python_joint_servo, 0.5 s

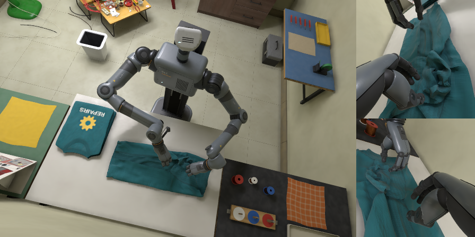R joints 69 38 -76 110 45 -51 47, 534 119 122, 6 8 -99, 64 76 11, 26, tips 17 25 123, 25 68 125, 6 68 124, -14 68 121. L joints 6 56 -5 113 77 -72 -31, 520 306 63, 1 1 -100, -59 81 0, 30, tips 16 -23 123, 26 -70 125, 6 -69 125, -15 -69 121. Torso joints 623. Base. Camera 781 128 1324, -40 -2 -92, -35 93 13
right.servo_j([1.212, 0.668, -1.334, 1.914, 0.793, -0.888, 0.817])
right.gripper.move(0.026)
right.move_thumb(0.017, 0.025, 0.123)
right.move_index(0.025, 0.068, 0.125)
right.move_middle(0.006, 0.068, 0.124)
right.move_ring(-0.014, 0.068, 0.121)
left.servo_j([0.108, 0.980, -0.085, 1.972, 1.344, -1.250, -0.535])
left.gripper.move(0.030)
left.move_thumb(0.016, -0.023, 0.123)
left.move_index(0.026, -0.070, 0.125)
left.move_middle(0.006, -0.069, 0.125)
left.move_ring(-0.015, -0.069, 0.121)
torso.move(0.623)
base.move(0.000, 0.000, 0.000)

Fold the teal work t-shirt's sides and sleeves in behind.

right.gripper.move(0.027)
right.move_thumb(0.016, 0.025, 0.123)
right.move_index(0.025, 0.068, 0.124)
right.move_ring(-0.015, 0.068, 0.121)
left.servo_j([0.049, 0.965, -0.098, 1.991, 1.313, -1.210, -0.549])
left.gripper.move(0.029)
left.move_thumb(0.017, -0.024, 0.124)
left.move_index(0.025, -0.070, 0.125)
left.move_middle(0.006, -0.069, 0.124)
